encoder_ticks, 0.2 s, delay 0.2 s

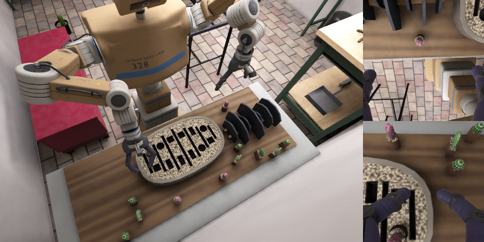R joints 126 24 -118 109 -68 -9 -95, 509 -228 145, 55 -9 -83, -8 -100 5, 35, tips 0 -26 146, 0 26 147. L joints 148 26 -125 103 -74 47 -112, 369 252 237, 0 0 -100, 0 -100 0, 126, tips 0 75 146, 0 -74 147. Torso joints 457. Base. Camera 725 -198 872, -40 23 -89, 46 89 3
3478,2324,704,3285,1273,1944,970,35,0,-26,146,0,26,147,3736,2343,627,3218,1201,2578,770,126,0,75,146,0,-74,147,457,0,0,2048

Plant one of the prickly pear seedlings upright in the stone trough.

3395,2337,660,3030,1360,1963,797,35,0,-26,146,0,26,147,3737,2343,627,3220,1201,2578,771,126,0,75,146,0,-74,147,457,0,0,2048
